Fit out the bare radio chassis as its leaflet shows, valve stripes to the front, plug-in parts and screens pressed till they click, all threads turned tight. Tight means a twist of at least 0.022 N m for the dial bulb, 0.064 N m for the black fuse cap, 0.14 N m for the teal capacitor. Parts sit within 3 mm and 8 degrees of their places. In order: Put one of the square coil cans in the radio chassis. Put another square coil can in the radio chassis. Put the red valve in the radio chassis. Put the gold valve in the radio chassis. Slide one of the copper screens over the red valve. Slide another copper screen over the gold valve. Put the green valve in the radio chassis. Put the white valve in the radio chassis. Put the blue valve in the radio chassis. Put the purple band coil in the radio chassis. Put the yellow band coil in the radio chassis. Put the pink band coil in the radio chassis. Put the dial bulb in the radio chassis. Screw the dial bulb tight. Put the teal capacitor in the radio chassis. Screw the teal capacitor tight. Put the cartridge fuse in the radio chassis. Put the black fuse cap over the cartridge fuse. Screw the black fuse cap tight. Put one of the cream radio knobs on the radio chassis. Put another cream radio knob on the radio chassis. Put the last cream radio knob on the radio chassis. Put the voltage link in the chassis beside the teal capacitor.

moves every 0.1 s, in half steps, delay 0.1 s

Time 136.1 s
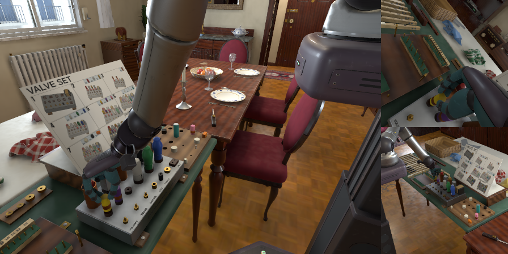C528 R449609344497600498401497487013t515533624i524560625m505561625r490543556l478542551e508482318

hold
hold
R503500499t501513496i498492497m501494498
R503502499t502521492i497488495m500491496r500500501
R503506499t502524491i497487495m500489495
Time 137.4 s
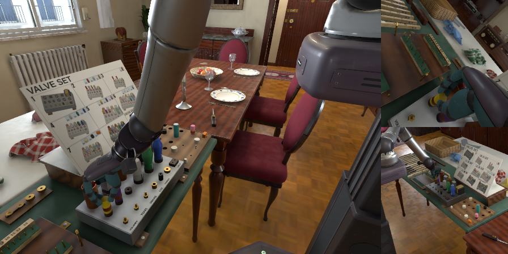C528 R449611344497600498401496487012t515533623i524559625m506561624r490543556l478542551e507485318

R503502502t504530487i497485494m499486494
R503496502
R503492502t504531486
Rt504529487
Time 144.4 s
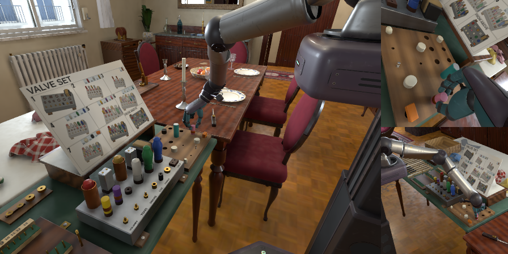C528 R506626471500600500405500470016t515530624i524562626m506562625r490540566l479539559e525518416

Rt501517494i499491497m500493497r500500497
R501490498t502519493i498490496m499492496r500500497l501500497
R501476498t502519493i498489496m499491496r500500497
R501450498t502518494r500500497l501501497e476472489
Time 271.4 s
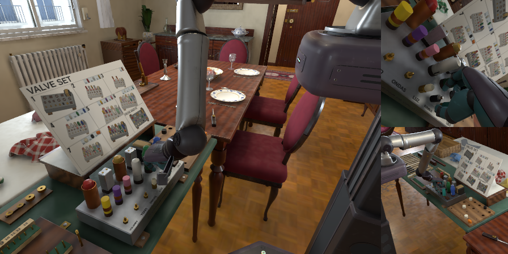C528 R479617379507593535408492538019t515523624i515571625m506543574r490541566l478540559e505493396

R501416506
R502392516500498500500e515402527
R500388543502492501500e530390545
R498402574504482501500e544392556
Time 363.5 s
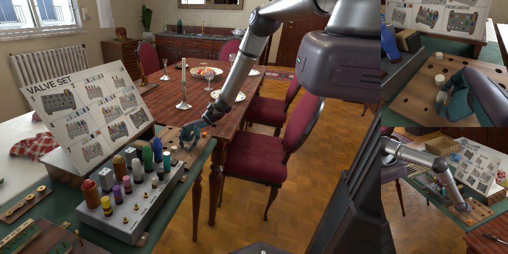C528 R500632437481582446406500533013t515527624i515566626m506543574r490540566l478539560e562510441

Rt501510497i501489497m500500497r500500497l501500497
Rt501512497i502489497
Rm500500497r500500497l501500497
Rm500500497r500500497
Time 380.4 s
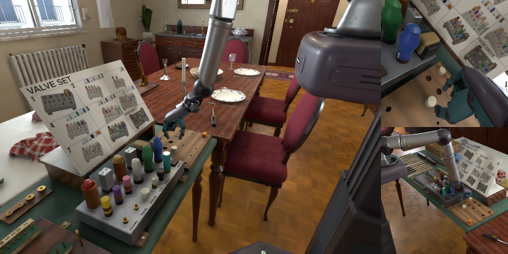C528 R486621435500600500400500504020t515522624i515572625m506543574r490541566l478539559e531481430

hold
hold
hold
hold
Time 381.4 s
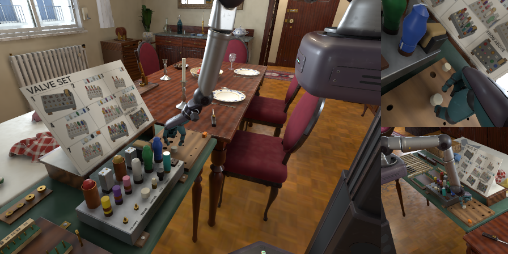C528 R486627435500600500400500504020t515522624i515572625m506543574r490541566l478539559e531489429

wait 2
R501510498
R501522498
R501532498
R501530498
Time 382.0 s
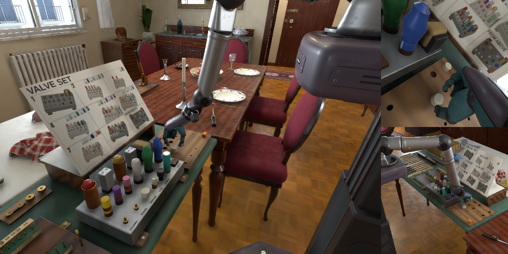C528 R486628435500600500400500504020t515522624i515572625m506543574r490541566l478539559e531491429

R501520498
hold
hold
hold
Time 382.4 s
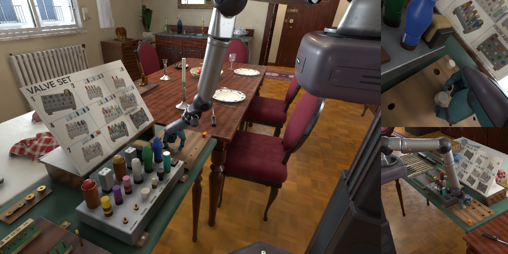C528 R486632435500600500400500504020t515522624i515572625m506543574r490541566l478539559e531495429

Rt500504500i500496500
hold
Rt500504500i500496500
Rt500504500i500496500
Rt500502500i500498500l501500500
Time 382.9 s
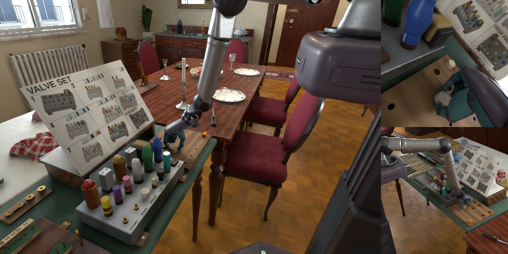C528 R486632435500600500400500504015t515526624i515568625m507543574r490541566l478539559e531495429

Rt501506499i501493499m500500498r500500498l501500499
Rt500510497i501489497m500500497r500500497l501500497
Ri501490497m500500497r500500497
R503496499t500511497i501490497m500500497r500500497l501500497
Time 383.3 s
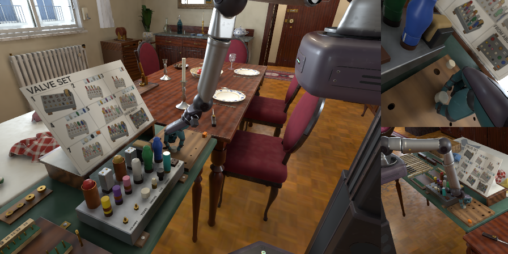C528 R486632435500600500400500504011t515529624i516565625m507543572r490541564l479539558e531495429

R503480499m500500497r500500497
R503458499t501510498m500500497l500500498
R501426498m500500497r500500497l500500498
R501400498
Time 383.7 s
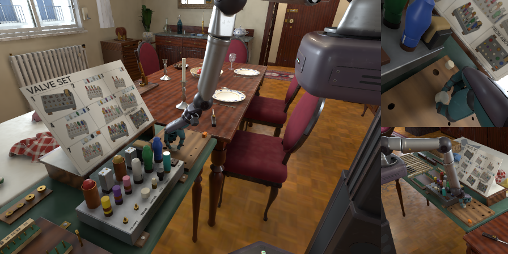C528 R486630435500600500400500504010t515529624i515565625m507544568r490540561l479539555e531492429

R501378498m500500497r500501497l500501498
R502368494
R497368476
R491376453m500501498r500501499l500501499
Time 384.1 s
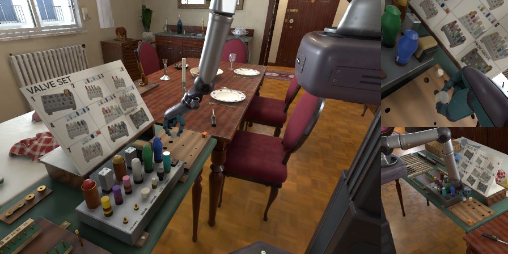C528 R486612435500600501400500504010t515529624i515565625m507544565r490541557l479540552e531475429

R483402421
R477430395
R473462376r500501499
R472482367
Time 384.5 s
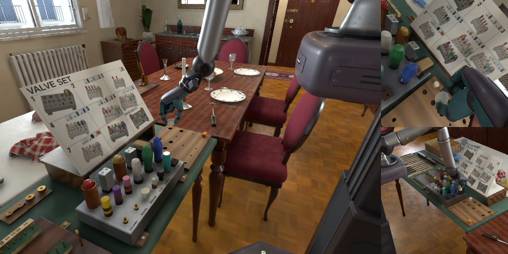C528 R484595425500600500400500504011t515529624i515565625m507545563r490542557l478541551e528457421

R471496364
R471502364
R471506364
R472506363
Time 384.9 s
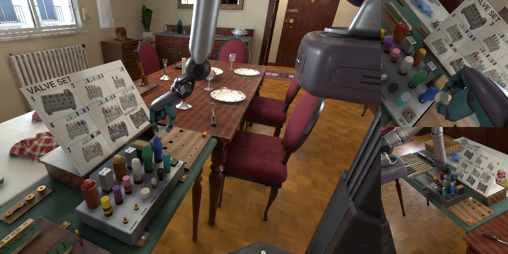C528 R479593403500600500400500504011t515529624i515565625m507545563r490543556l478541551e516454404

R470506362
R472506363
R471510364
R473514366
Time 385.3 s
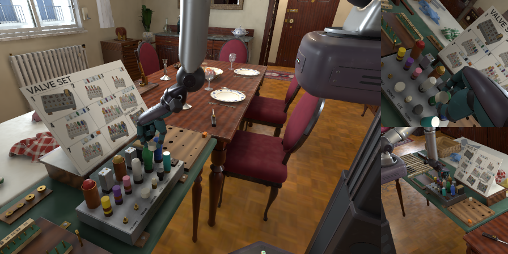C528 R474594380500600500400500504011t515529624i515565625m507545563r490543556l478541551e506455385

R472530370
R475548379
R480574404
R487588431
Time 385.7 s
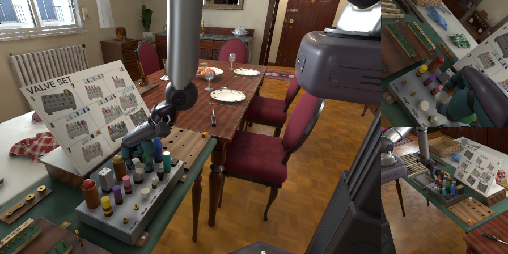C528 R469598358500600500400500504011t515529624i515565625m507545563r490543556l478541551e501459365

R494586462
R498568482
R502542494
hold
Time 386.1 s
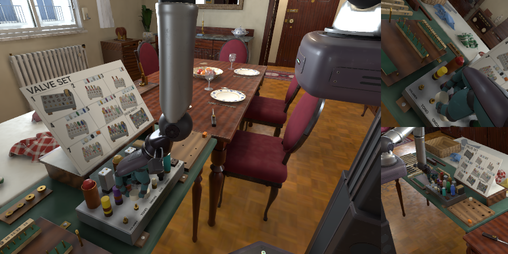C528 R467612349500600500400500504011t515529624i515565625m507545563r490543556l478541551e498473357

hold
Rt502511497
hold
hold
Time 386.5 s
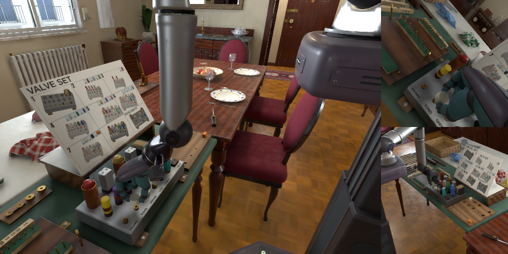C528 R467615349500600500400500504011t515529624i515565625m507545563r490543556l478541551e497476357

hold
R503498502
hold
R502498504
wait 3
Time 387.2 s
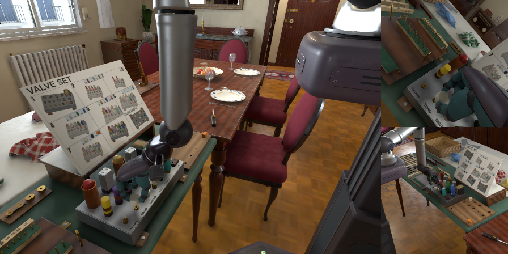C528 R467615349500600500400500504010t516529624i515565625m507545563r490543556l478541551e497476357

R504504501502500501500
R504510501504500501500
R504514501
R503514499
R502514501502500501500
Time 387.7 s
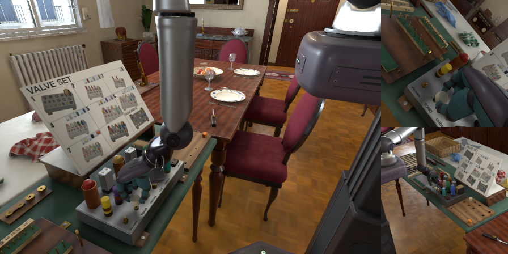C528 R467616349500600502400500504010t516529624i515565625m507545563r490543556l478541551e497477355

R502512501
R502510501
hold
Rt500510498
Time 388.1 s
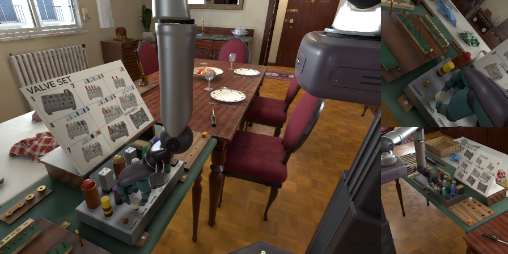C528 R467619349500600502400500504010t516529624i515565625m507545563r490543556l478541551e497479355

hold
hold
Rt501519494i503482495m500500501r499500501
R503500502t503531487i505471488
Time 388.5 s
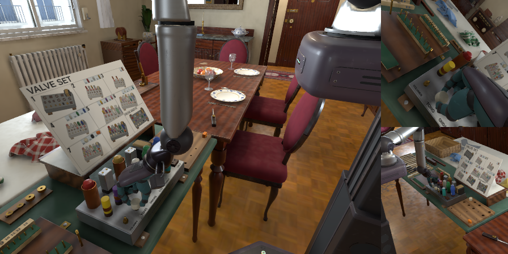C528 R467619349500600502400499504010t515529624i515565625m507545563r490543556l478541551e497480355

R503504502t504534485i506468485
R504510501t504534485i505466484m500500499r500501499
R503512499t505533485i505466484
R503512499
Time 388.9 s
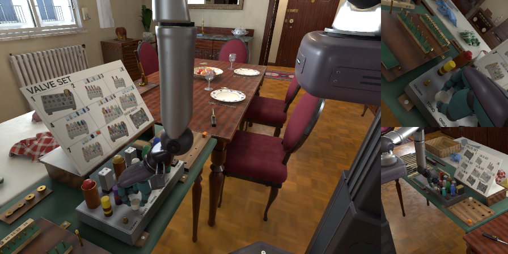C528 R467620349500600502400499504008t514531624i516564625m507545564r490543557l478541551e497480355

R504516501
R504518501
R505518503
R505516503
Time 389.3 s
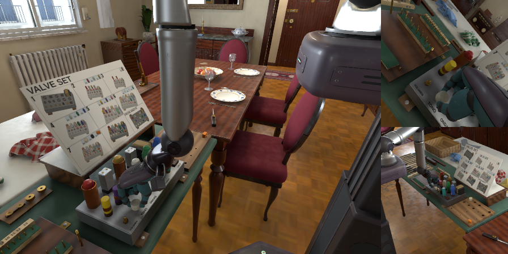C528 R467620349499600502400499504008t514531624i515564625m507545563r490543556l478541551e497481355

R505508503
R503502502
R503496502
R503494502
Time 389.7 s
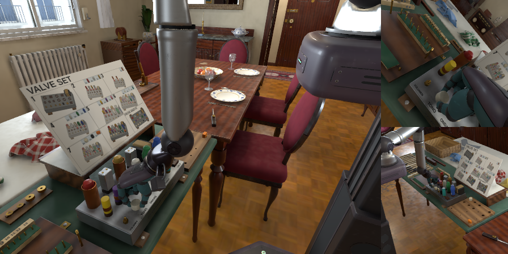C528 R467620349499600502400499504008t514531624i515564625m507545563r490543556l478541551e497481355

R503494502
R503494502
hold
hold
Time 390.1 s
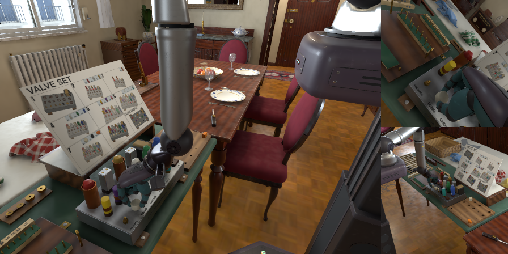C528 R467620349499600502400499504009t514530624i515564625m507545563r490543556l478541551e497481355

Rt502518494i503482494
Rt499500500i500499500
Rt500498500i500502500
Rt500496500i500504500
Rt501493500i500506500m500499503r500499502l500499502
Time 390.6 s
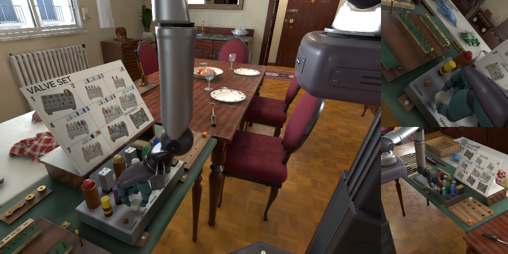C528 R467620349499600502400499504013t514528624i516567625m507545563r490543556l478541551e497480355

Rt501493500i500507500m500499506r500500504l500499504
Rt500496500i499503500m500500506r500499504l500499503
Rt500499500m499500506l501499505
R503486499i500499500m499500505r500497504
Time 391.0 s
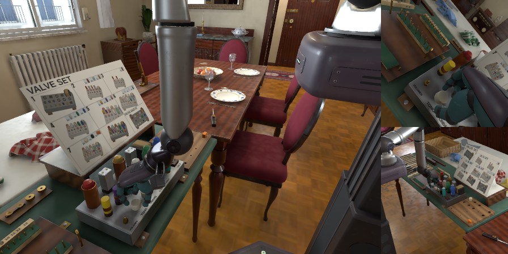C528 R467619349500600502400499504022t515521624i515573625m507544569r490542560l478540555e497480355

R502464501t500501500i500499500m500500502r500498505l501499504
R501432506m500500502l500500502
R501404513m500500502l500500501
R500390536497510501500
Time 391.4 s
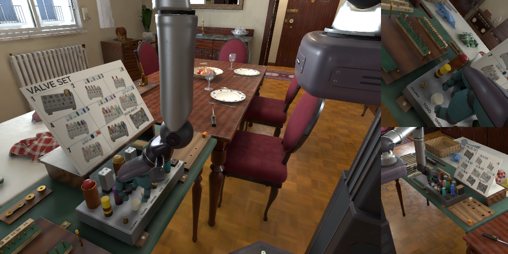C528 R467613349499600502400499504021t515522624i515572625m506543573r490540565l478539559e497476355

R497394565493526500500r500500501
R496416599489544502500
R492444623486558503500
R491468639482566505500
